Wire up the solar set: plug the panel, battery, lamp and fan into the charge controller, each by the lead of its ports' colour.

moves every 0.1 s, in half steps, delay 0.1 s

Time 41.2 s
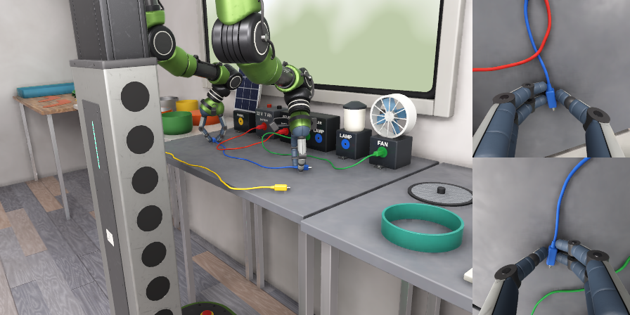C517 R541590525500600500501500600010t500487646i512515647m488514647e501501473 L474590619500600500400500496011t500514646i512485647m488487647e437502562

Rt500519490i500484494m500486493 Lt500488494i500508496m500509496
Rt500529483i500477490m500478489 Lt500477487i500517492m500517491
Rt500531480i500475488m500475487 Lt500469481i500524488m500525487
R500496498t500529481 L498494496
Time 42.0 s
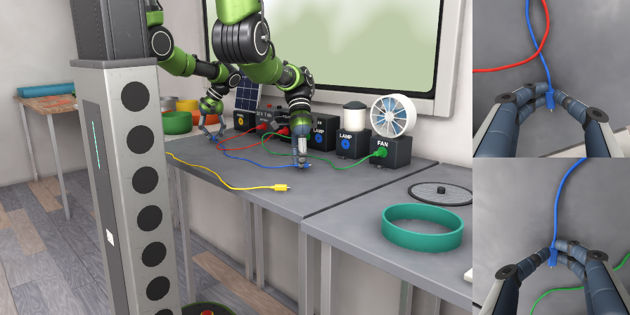C517 R541588525500600500501500600005t500491644i512513646m488513647e501502473 L473587618500600500400500497006t500510643i512488646m488488647e435502559

R515460504510478503500 L473464397500526496500
R521468507510478503500 L481476379498532496500
R523476509510476503500 L498482373497536494500
R528482511510476503500 L525484376497536494500
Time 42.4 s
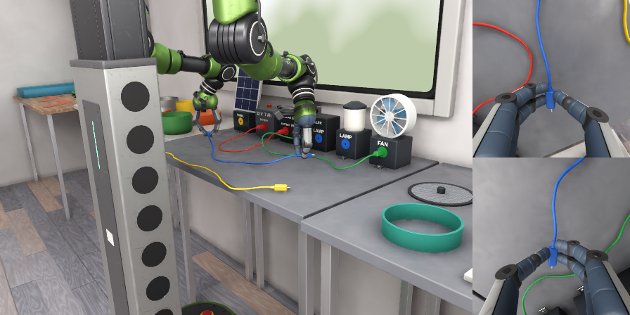C517 R544581526498600506489494599005t500491644i512513646m488513647e499502470 L469581602502600499401502512006t500510643i512488646m488488647e421500548

R530488512510476503500 L552486385497536492500
R530490514512478502500 L575486394495538493500
R532492514512478500500 L591488404495538491500
R532494514510476501500 L604488412495538491500
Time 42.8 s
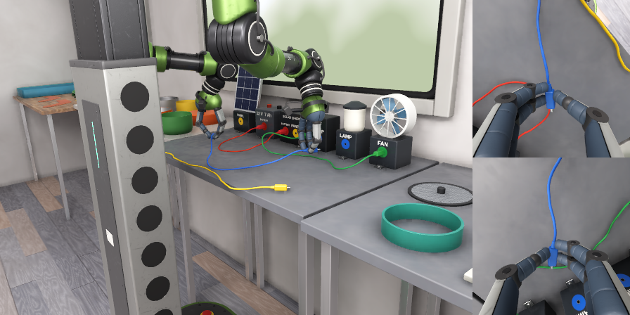C517 R549579529494599512475487596005t500491644i512513646m488513647e499502470 L477578581505600498406506534005t500510643i512488646m488488647e411498552

R532496512510476503500 L611488420497536492500
R530496512510476503500 L618486429497536492500
R530496514512478502500 L621486437497536494500
R530496514512478502500 L623486448498536496500
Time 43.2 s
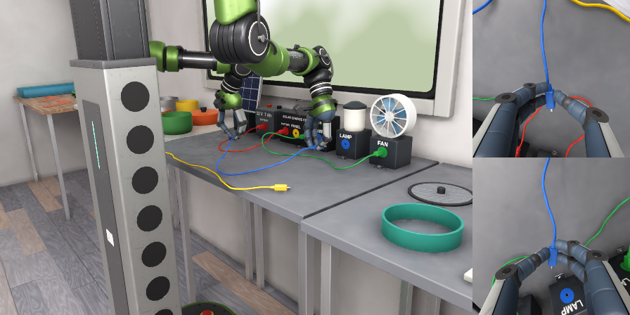C517 R554578532491598518461480590005t500491644i512513646m488513647e501502471 L496576567509599495416510554005t500510643i512488646m488488647e421501559

R530498514512478502500 L626486460498536498500
R530500514510476501500 L630488474498536498500
R530502514510476501500 L632490490496534499500
R528506517510476503500 L631496504498534498500
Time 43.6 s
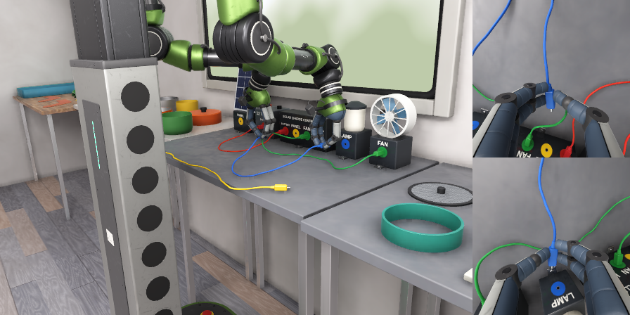C517 R560578534486596523450473582005t500491644i512513646m488513647e502502473 L518574559508599492431512571005t500510643i512488646m488488647e441501558

R528508517512478502500 L631506514498534496500
R529510519512478502500 L620516521498532496500
R533510520510478503500 L600530526498528496500
R531512520508480501500 L576534527500520496500
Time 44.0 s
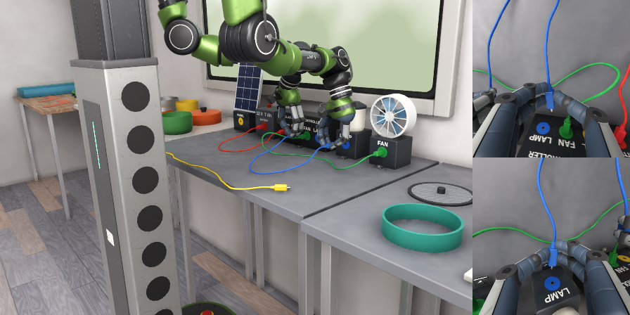C517 R565579538481594527439467572005t500491644i512513646m488513647e505501476 L542575561507599488447514584005t500510643i512488646m488488647e463497557

R524510517506486501500 L551532524500514496500
R516506512 L531522518
hold
hold
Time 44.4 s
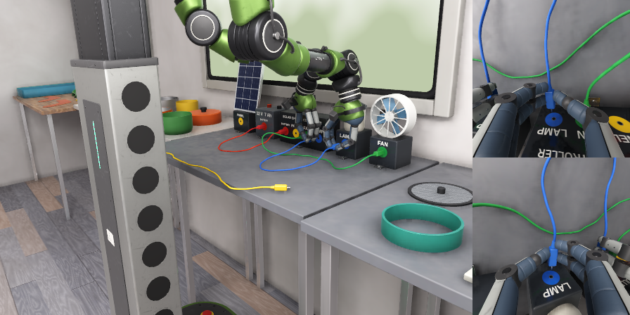C517 R570581541476593529433463564005t500491644i512513646m488513647e510501479 L553581565507599486456515588005t500510643i512488646m488488647e476492558

L498500500
hold
hold
R507500507 L505498507502500498500
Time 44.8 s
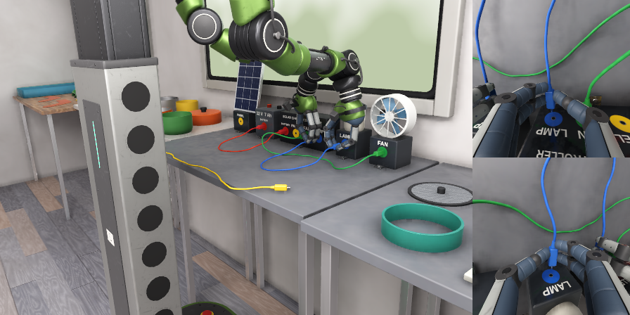C517 R571581541477593529433463564005t500491644i512513646m488513647e510500480 L554581565507599486456515589005t500510643i512488646m488488647e477492558

R516502514 L510500513
R520500516 L514500516
R518500514 L514498514
R516498514 L516496514
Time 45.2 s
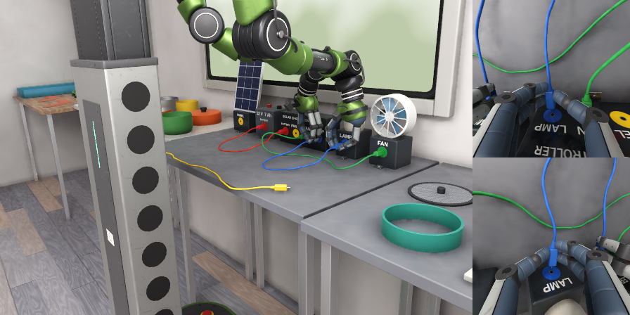C517 R573582543477593529433463564005t500491644i512513646m488513647e513500482 L555581567508599487456515589005t500510643i512488646m488488647e478491559

R518496514 L518494514
R525494519 L527494519
R531494524 L531496522
R529496523 L531498520
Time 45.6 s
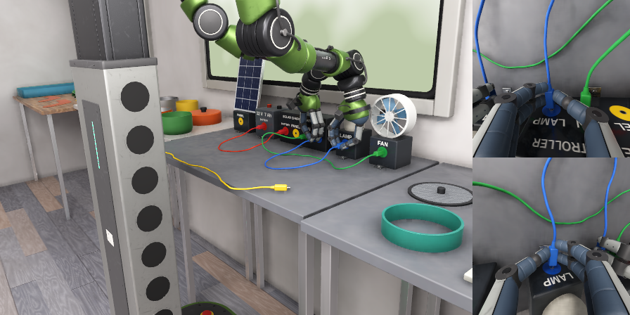C517 R575582544476593528433463564005t500491644i512514646m488514647e515499484 L557581569507599487457515589005t500510643i512487646m488487647e482489560

R527496521
hold
R520498516502502498500
hold
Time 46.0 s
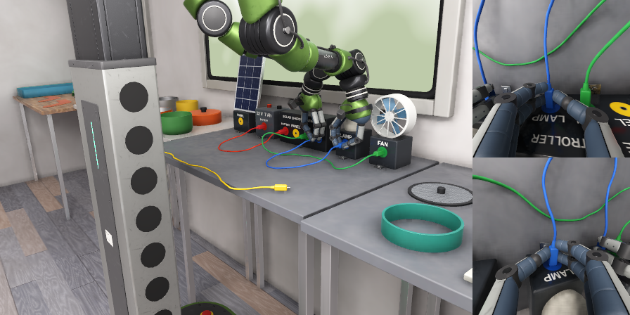C517 R576581545475593528433463564005t500492644i512514646m488514647e517498486 L558581569507599487457515589005t500509643i512487646m488487647e485487560

L522498513
R518498516t500527483m500474487 L520498512t500474485i500523489m500526487
R509498509t500519489i500482492m500481491 L511498507t500481490i500517493m500519491
R500500500t500502498i500494498m500494497 L500500500t500497499i500505498m500505497
R498500500t500490501i500504500m500503499 L498500500t500509502i500496500m500496499
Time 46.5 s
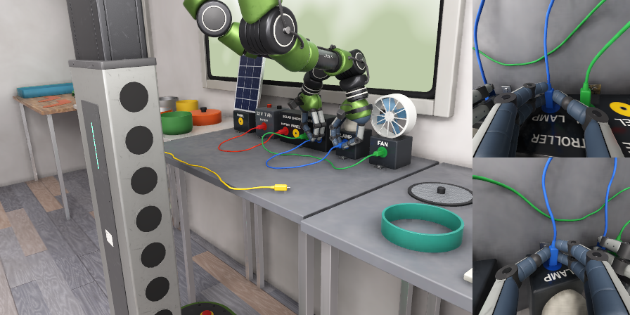C517 R576581545476593528433463564005t500491644i512514646m488514647e517498486 L558581569507599487457515589006t500510643i512487646m488487647e484487560

R498498500t500489502i500505500m500504499 L498498500t500510502i500494500m500495499
R498490498t500489503m500504500 L496486497t500511502m500495499
R493480495t500495501i500504500 L487470492500496498500t500505501i500496501m500497500
R484468488500502500500t500499500i500502500m500501500 L460458489500492500500t500501500i500498501m500499500
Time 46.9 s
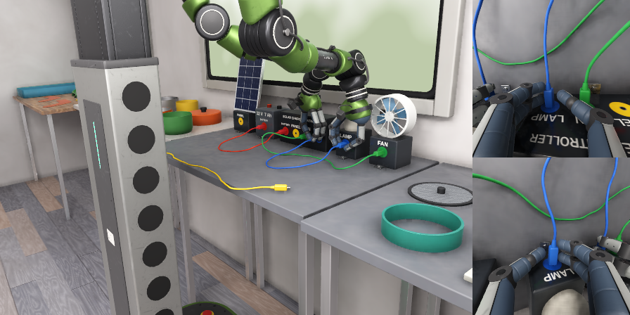C517 R576581545476593529433463564020t500481645i512518646m488518646e516499485 L558581570508599487456515589020t500519645i512482646m488482646e481489560

R473462481498504500500t500497499i500504500m500504500 L430458491500488502500t500504500i500494500m500495500
R460460471496506499500t500497500 L401464496500480502500t500505500m500494500
R451466460494510497500 L379474501500472502500i500496500
R444476453492516497500 L366484505502466502500
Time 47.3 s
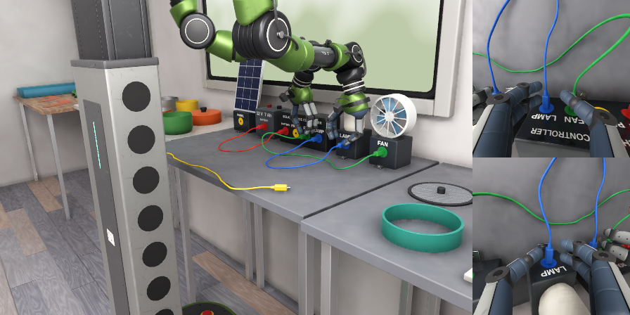C517 R572575542477593528434464566027t500477645i512522646m488521646e511500480 L548574568509599488450515586030t500524645i512477646m488478646e468495559

R441484449492518497500 L360490507502462504500
R439490447490520497500 L360496511500462504500
R439494445490520497500 L361498515500462502500
R439496445490522497500 L362500521500462502500
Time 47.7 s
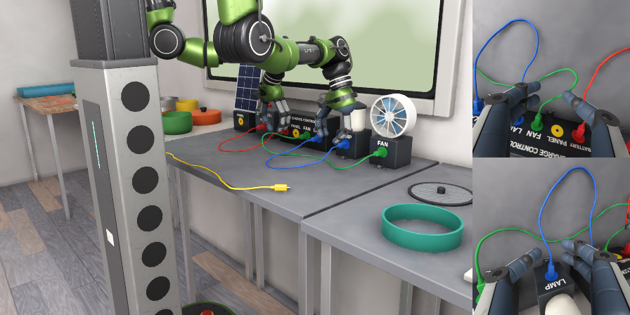C517 R562572533482595526441469574029t500477645i512523646m488522646e501502472 L525571569510599491433513573034t500526646i512475647m488475646e445501559

R441496445490522497500 L362500527500460502500
R441498445490522497500 L365502533500460502500
R441500445490520497500 L368504537500460502500
R442502443488520498500 L370504542500460504500
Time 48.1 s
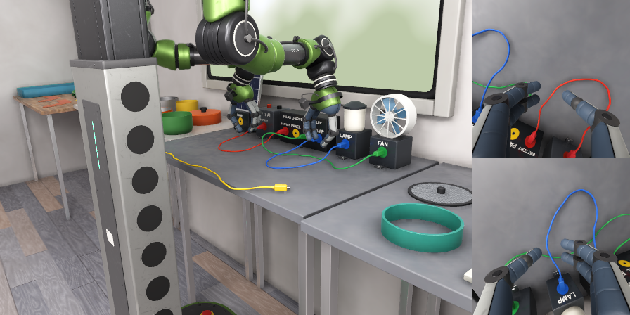C517 R552571523487597522451475584029t500477645i512523646m488522646e493501463 L500572574511599493417513554034t500526646i512475647m488475646e424501558

R442504443488520498500 L372506544501460506500
R444506440490522497500 L373506548501460508500
R446508440490522497500 L373508550501460510500
R448510440490522497500 L373508552501458510500
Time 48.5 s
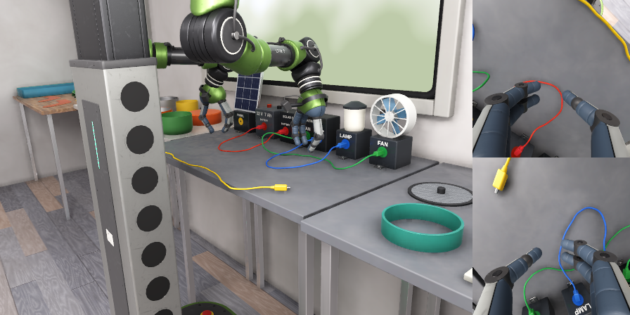C517 R542572513492598516462482591029t500477645i512523646m488522646e487500454 L478573583510599496406511532034t500526646i512475647m488475646e409498550

R451512444490520497500 L381508551501460510500
R465508460492514497500 L420506534501472506500
L460504517
hold
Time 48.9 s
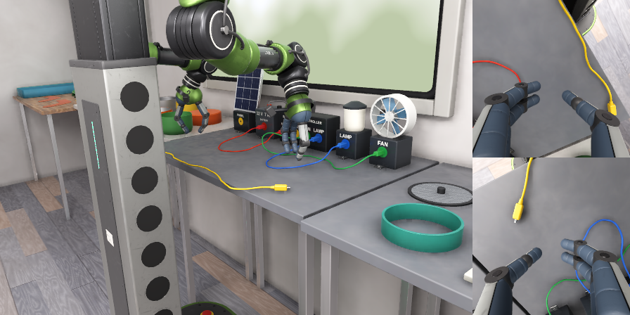C517 R533574503496599511473488596029t500477645i512523646m488522646e482497446 L457574591506600497401507509034t500526646i512475647m488475646e408495536

hold
hold
hold
L500498500
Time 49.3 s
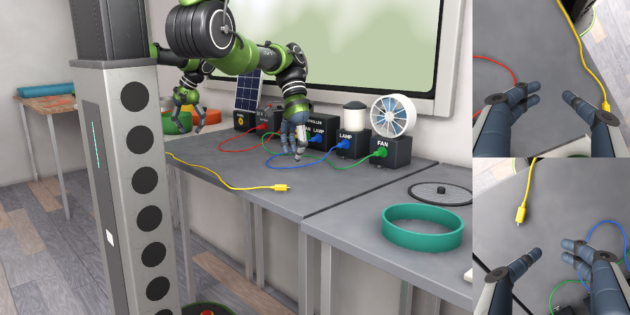C517 R533574503496599510474489596029t500477645i512523646m488522646e482497446 L456574592506600498400506508034t500526646i512475647m488475646e409495536

R495500493500502500500 L491502509502496502500
R486500484498504500500 L477510527502488502500
R474502471496510499500 L462520549500480504500
R467502460494512499500 L446526565500474504500
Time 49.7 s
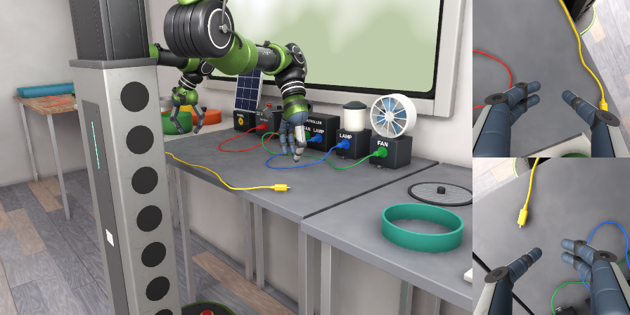C517 R532574501496599509476490596029t500477645i512523646m488522646e482497445 L454575595505600499400505504034t500526646i512475647m488475646e410495535

R460508453492516497500 L428528569500468504500
R458516451492518497500 L407530564503462506500
R460528453492518497500 L397526547503462506500
R467536460492516499500 L394520521503464506500
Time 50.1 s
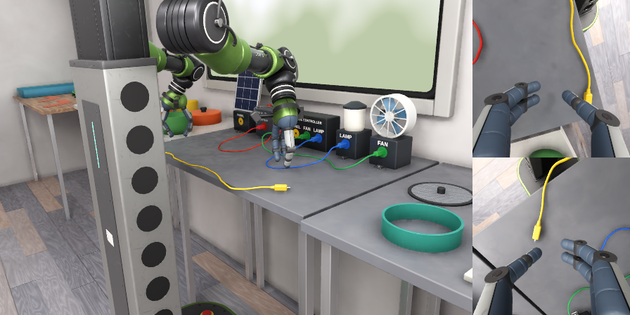C517 R525576493499600505485495599029t500477645i512523646m488522646e480494439 L440580606503600499401503484034t500526646i512475647m488475646e422497534

R474538471494514499500 L407512501501470506500
R481534480494510499500 L425508493501476506500
R488524487496506499500 L449504492500484504500
R495512495498504500500
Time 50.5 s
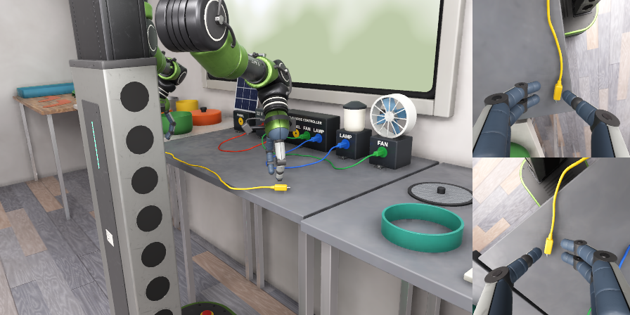C517 R520582488500600501493499600029t500477645i512523646m488522646e480493436 L425583608501600500406501466034t500526646i512475647m488475646e431498533

L490502497
hold
R500500500
hold
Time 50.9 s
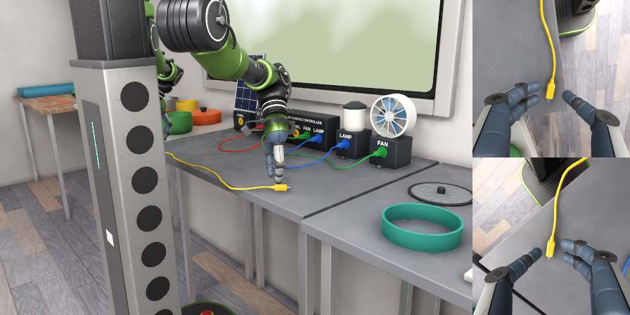C517 R520583487500600500494500600029t500477645i512523646m488522646e480493436 L422583607500600500407500464034t500526646i512475647m488475646e432498533

R500506500 L500504500500504500500t500498500i500501500
R502516500500498500500 L498514502500510500500t500494498i500505499m500504499
R502524500t500505500i500496500m500495500 L498524502500514500500t500495500i500505500m500504500
R502528498500498500500 L498530502500516500500t500496500i500505500
R500526498500498500500t500505500i500496500m500495500 L500528500500514500500t500497501i500504500m500503501
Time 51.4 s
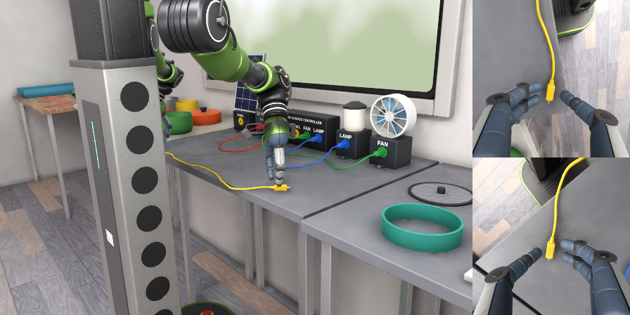C517 R520586487500600500493500600027t500478646i512522646m488522646e480494437 L422585607500600500405500469026t500521645i512479646m488477646e432498533

R500522498t500505500i500496500m500495500 L500522500t500496500i500505500m500504500
R500514500t500505500i500496500m500495500 L500516500t500496500i500505500m500504500
R500508500t500505500i500496500m500495500 Lt500495500i500505500m500505500
Rt500505500i500496500m500495500 Lt500496500i500505500m500504500
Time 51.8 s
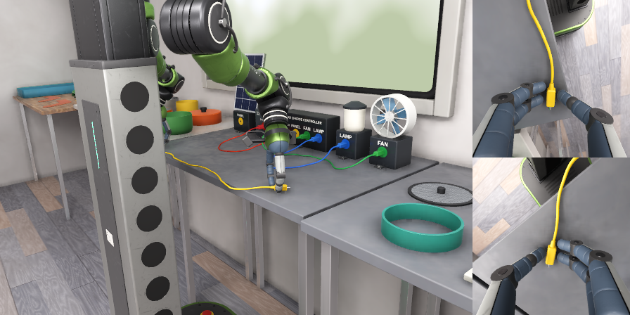C517 R520590487500600500492500600015t500484646i512517646m488515647e481494438 L422590608500600500403500475018t500517645i512484646m488481646e432498534

Rt500505500i500496500m500495500 Lt500496500i500505500m500504500
Rt500500499i500495500m500499500 Lt500500501i500501500m500505500
Rt500507497i500496498m500495498 Lt500501500
Rt500519490i500487494m500486493 Lt500497499i500503499m500501500
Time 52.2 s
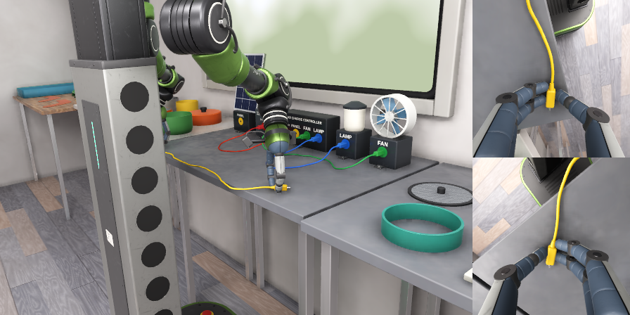C517 R520590487500600500493500600010t500486646i512514647m488512647e481494438 L422590608500600500403500475011t500514646i512487647m488486647e432498534

Rt500529483i500480490m500478489 Lt500485493i500512495m500509496
R500492502t500530482i500477489m500476488 L502494502500502500500t500474486i500520490m500518491
R501478506502498500500i500478489 L509480507500504500500t500470482i500525487m500523488
R501462522502494500500 L524470517500512500500
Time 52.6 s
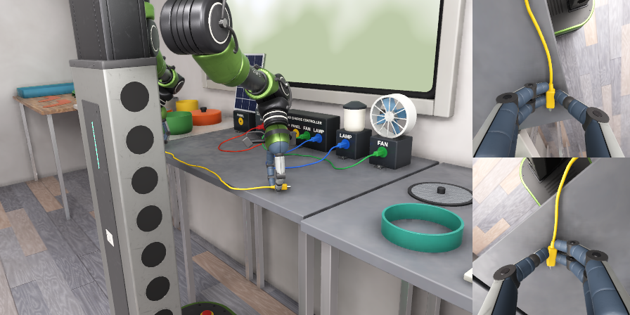C517 R520590487500600500492500600006t500490643i512513646m488512646e481495438 L422590608500600500403500475007t500511644i512488646m488487646e432498534

R504452546502488502500t500527484m500475487 L544464531498522498500
R505450576504482501500 L564468542498532498500
R511458603506478503500 L575474549498538496500t500473484
R513468621508474503500 L579480553498542496500
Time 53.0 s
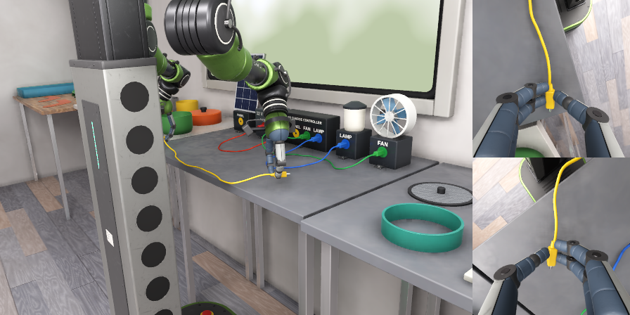C517 R521582494499600502486498599005t500490643i512513646m488512647e484495439 L429584612500600500401500486006t500510643i512489646m488487646e429499536

R514476631508472503500 L581484554498544496500
R514482631508472503500 L581486554498544496500
R512484631508472503500 L581488554500544496500
R514486631508472503500 L581490552500542496500
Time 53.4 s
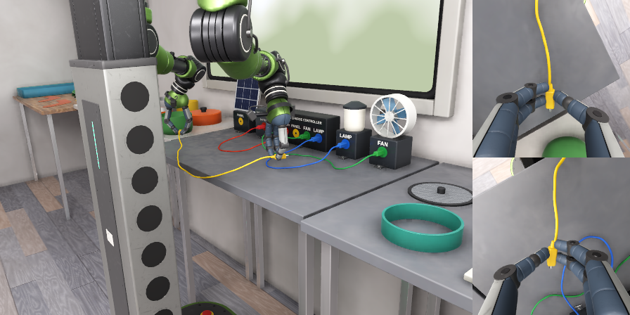C517 R524578517497600506470493595005t500490643i512513646m488512647e493500451 L444581622501600498401502513006t500510643i512489646m488487646e428500544

R514486631508472503500 L581490552500542496500
R514488631508472503500 L581490552498542496500
R514488631510472503500 L581492552498544496500
R516490631510472503500 L581492552498544496500
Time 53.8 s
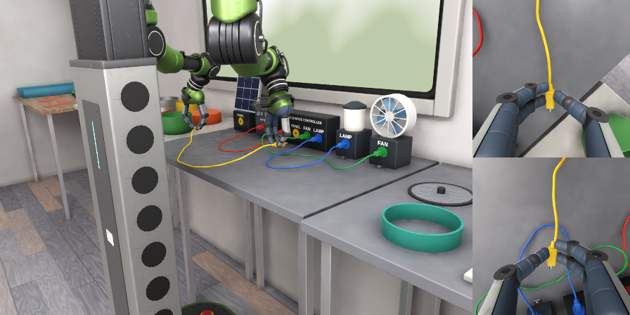C517 R526575540494599510455488588005t500490643i512513646m488512647e499502469 L458580631502600496408503538006t500510643i512489646m488487646e432501554

R518492629510470503500 L581492552500544496500
R522496628508470503500 L581494552500542496500
R526502626508472503500 L581496552498542496500
R532512615508474503500 L581502550498540496500
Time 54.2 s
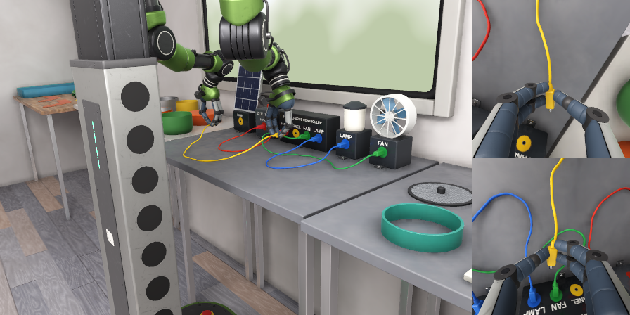C517 R529574564489598514440483578005t500490643i512513646m488512647e504500488 L473579641503600494421506561006t500510643i512489646m488487646e438501564

R538526596508478501500 L577506549500538496500
R537532570506484501500 L565510540500530496500
R530528545506490499500 L548510530500520498500
R521518524504494500500 L530508516500510498500
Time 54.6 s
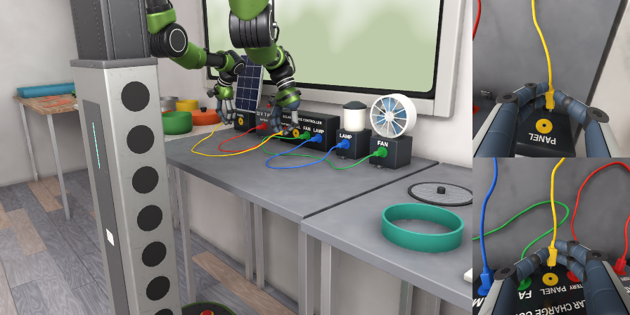C517 R536579583486598516430479568005t500490643i512513646m488512647e509494506 L487580650503600492438508578006t500510643i512489646m488487646e446500574

L515504506
R502502502
hold
hold
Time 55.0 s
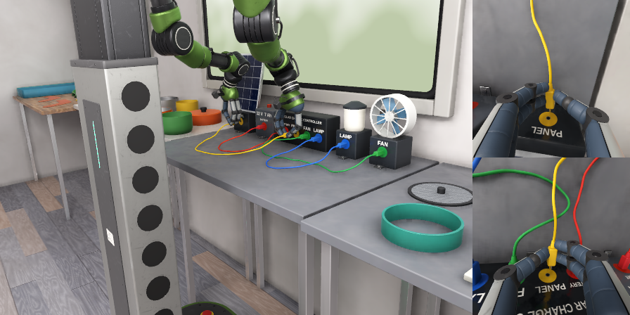C517 R538581586485597517428478566005t500490643i512513646m488512647e511491511 L491581653503600491441509581006t500510643i512489646m488487646e449499577

hold
hold
R501498496
L500496496
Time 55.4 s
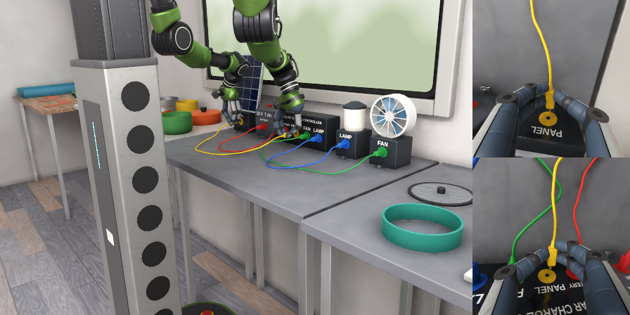C517 R538581587485597517428478566005t500490643i512513646m488512647e511491511 L491582653503600492441509580006t500510643i512489646m488487646e449499577

hold
hold
R500500496
hold
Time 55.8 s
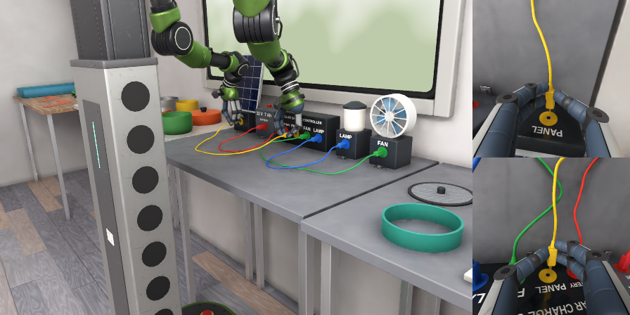C517 R538581586485597517428478566005t500490643i512513646m488512647e511491511 L491581652503600492441509580006t500510643i512489646m488487646e449499577

hold
R508498501500502500500 L502498502502506498500
R515498504500506500500 L506496503503512496500
R519498508 L507496505503516496500
R519498510 L509498505503514496500
